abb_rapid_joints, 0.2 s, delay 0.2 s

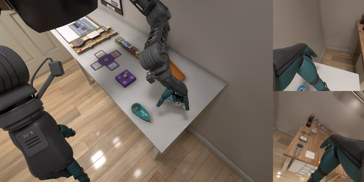R joints 53 45 -40 110 39 -93 51, 591 -246 304, 3 2 -100, 98 -19 2, 72, tips 15 -12 123, 15 105 124, 6 44 75, -10 40 66. L joints 45 25 -58 95 14 -85 99, 621 94 137, 20 -28 -94, -77 -64 2, 72, tips 15 12 123, 16 -105 124, 6 -44 75, -10 -40 66. Torso joints 519. Camera 724 -159 631, -44 33 -83, 66 75 -6
T_ROB_R: MoveAbsJ [52.9,45.1,-40.3,109.5,39.4,-93.4,51.0], vmax, fine, tool0;
T_ROB_R: g_MoveTo 71.9;
T_ROB_R: Set_thumb [15.1,-12.3,123.0];
T_ROB_R: Set_index [15.1,105.4,123.7];
T_ROB_R: Set_middle [6.1,43.7,74.5];
T_ROB_R: Set_ring [-9.9,40.1,66.1];
T_ROB_L: MoveAbsJ [45.5,25.1,-57.5,95.0,13.6,-85.0,99.3], vmax, fine, tool0;
T_ROB_L: g_MoveTo 71.8;
T_ROB_L: Set_thumb [15.1,12.3,123.0];
T_ROB_L: Set_index [15.5,-105.5,123.8];
T_ROB_L: Set_middle [5.8,-43.6,74.6];
T_ROB_L: Set_ring [-9.9,-40.1,66.3];
Set_torso [519.5];

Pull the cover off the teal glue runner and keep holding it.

T_ROB_R: g_MoveTo 71.6;
T_ROB_R: Set_thumb [14.9,-12.0,123.1];
T_ROB_R: Set_index [15.0,105.7,124.2];
T_ROB_R: Set_middle [6.1,43.9,73.9];
T_ROB_R: Set_ring [-9.9,40.1,66.0];
T_ROB_L: MoveAbsJ [44.1,24.8,-56.6,94.6,11.7,-83.9,98.6], vmax, fine, tool0;
T_ROB_L: g_MoveTo 71.3;
T_ROB_L: Set_thumb [15.0,12.0,123.1];
T_ROB_L: Set_index [15.7,-105.6,124.2];
T_ROB_L: Set_middle [6.1,-43.2,74.8];
T_ROB_L: Set_ring [-10.2,-39.6,66.5];
